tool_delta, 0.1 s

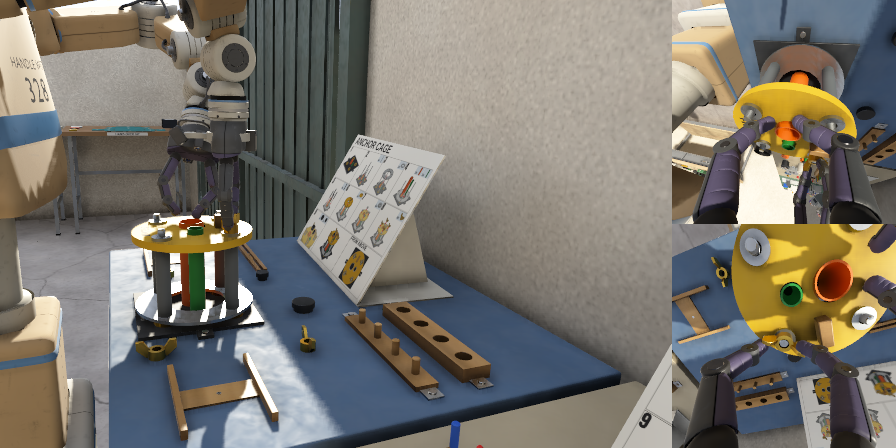R -159 195 818, 0 100 0, -5 0 100, 31, tips 0 -26 146, 0 22 146. L -250 206 903, -3 88 -47, 90 23 37, 19, tips 0 18 146, 0 -18 146. Base. Camera 367, 1 24 97, 100 -3 0

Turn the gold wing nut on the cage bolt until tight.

R500500500500500502497t500502499i500500500 L503499505501501499505t500505502i500500500 B500500500
